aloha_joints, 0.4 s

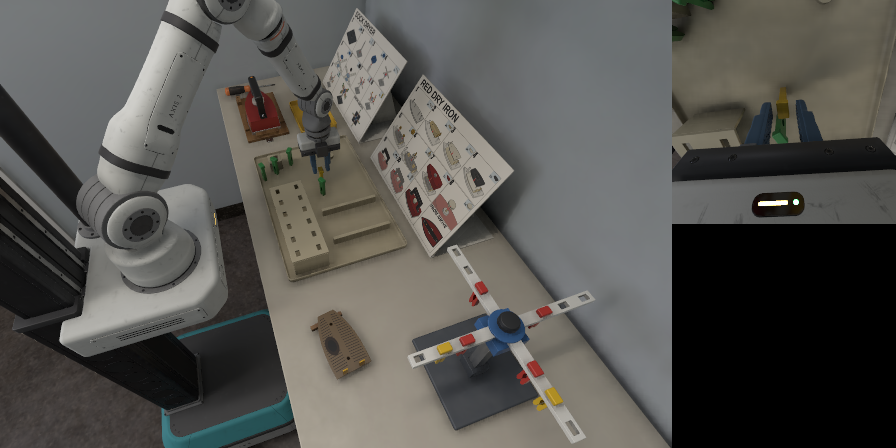R joints -32 42 110 0 28 -56, 484 264 74, -1 0 -100, 100 -4 -1, 28. Torso joints 569. Base. Camera 305 -519 811, 16 60 -78, 95 -31 -4
[-0.557, 0.741, 1.924, 0.000, 0.485, -0.972, 0.25, 0.569, 0.000, 0.000, 0.000]

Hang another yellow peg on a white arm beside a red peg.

[-0.556, 0.744, 1.924, 0.000, 0.482, -0.972, 0.00, 0.569, 0.000, 0.000, 0.000]
